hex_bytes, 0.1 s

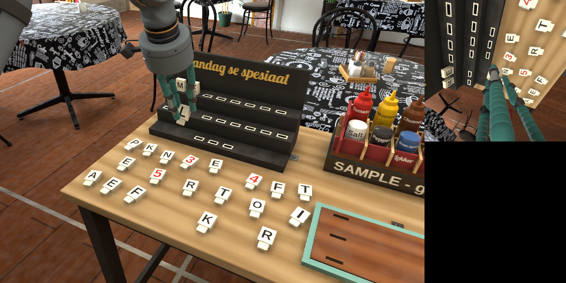R -71 357 640, 10 95 28, 52 19 -83, 35. Base. Camera 511, 0 58 81, 100 -1 0

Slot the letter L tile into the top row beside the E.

90772883C8AA91B7E2CA8800800800
